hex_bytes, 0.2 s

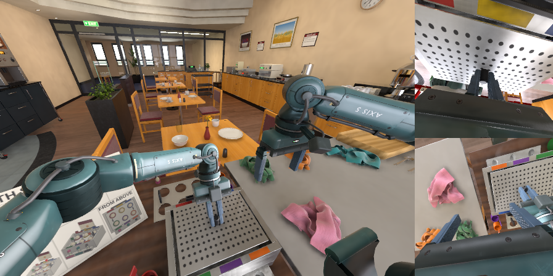R 190 265 286, 1 100 -1, -95 0 -31, 110. L 28 432 248, 15 87 -47, 95 0 31, 17. Base. Camera 583, 0 49 87, 100 0 0

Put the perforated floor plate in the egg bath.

80080080080080080000081C7F884E800800800EA5800800800
